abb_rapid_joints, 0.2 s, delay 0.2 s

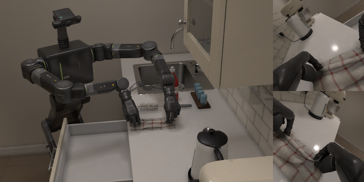R joints 85 -8 -91 68 45 -83 103, 547 146 942, 7 16 -98, 94 -33 1, 0, tips 15 38 124, 25 51 126, 1 52 123, -10 40 59, -21 40 54. L joints 99 46 -112 70 104 -38 -1, 633 296 941, -1 -5 -100, -93 36 -1, 0, tips 15 -36 125, 25 -50 126, 7 -51 126, -10 -41 58, -21 -41 53. Torso joints 306. Base. Camera 1801 -654 1875, -75 48 -45, 56 83 -4
T_ROB_R: MoveAbsJ [85.1,-8.2,-91.1,68.4,45.0,-83.5,102.6], vmax, fine, tool0;
T_ROB_R: g_MoveTo 0.0;
T_ROB_R: Set_thumb [15.1,38.1,124.2];
T_ROB_R: Set_index [24.5,50.7,125.8];
T_ROB_R: Set_middle [1.4,51.5,123.1];
T_ROB_R: Set_ring [-9.5,39.9,58.8];
T_ROB_R: Set_little [-21.3,40.1,53.6];
T_ROB_L: MoveAbsJ [98.6,46.1,-111.8,69.9,103.8,-38.2,-0.5], vmax, fine, tool0;
T_ROB_L: g_MoveTo 0.0;
T_ROB_L: Set_thumb [14.7,-35.9,125.1];
T_ROB_L: Set_index [24.5,-50.1,125.7];
T_ROB_L: Set_middle [7.2,-51.2,125.7];
T_ROB_L: Set_ring [-9.8,-40.7,58.0];
T_ROB_L: Set_little [-21.5,-40.8,52.5];
Set_torso [306.0];
Set_base [0.0,0.0,0.0];

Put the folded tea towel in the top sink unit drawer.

T_ROB_R: MoveAbsJ [91.0,-7.3,-86.1,77.5,49.5,-93.3,104.7], vmax, fine, tool0;
T_ROB_R: Set_thumb [19.6,74.1,105.0];
T_ROB_R: Set_index [18.1,32.1,116.6];
T_ROB_R: Set_middle [4.6,40.5,117.0];
T_ROB_R: Set_ring [-10.5,41.7,56.7];
T_ROB_R: Set_little [-21.5,41.8,50.4];
T_ROB_L: MoveAbsJ [109.2,53.3,-113.0,81.9,100.7,-45.2,6.0], vmax, fine, tool0;
T_ROB_L: Set_thumb [20.0,-74.4,105.3];
T_ROB_L: Set_index [17.9,-31.5,116.8];
T_ROB_L: Set_middle [3.7,-32.4,114.0];
T_ROB_L: Set_ring [-9.8,-41.7,56.0];
T_ROB_L: Set_little [-21.4,-41.5,51.2];
Set_torso [308.5];
